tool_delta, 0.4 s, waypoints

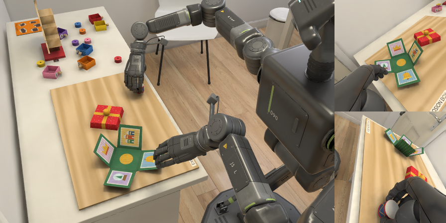R -102 823 1013, 0 100 0, -13 0 -99, 31, tips 15 24 124, 21 69 125, 4 70 125, -12 65 122, -28 67 110. L 48 737 592, 2 95 31, 100 -3 3, 96, tips 15 22 118, 21 -115 119, 4 -115 120, -12 -116 117, -28 -113 96. Base. Camera 1664, 1 69 72, 100 -1 0

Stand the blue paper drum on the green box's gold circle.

R500507448500500500485t500504499i500498500m500498499r500499500l500500500 L500500500t500499500i500500500m500500500r500500500l500500500 B500500500
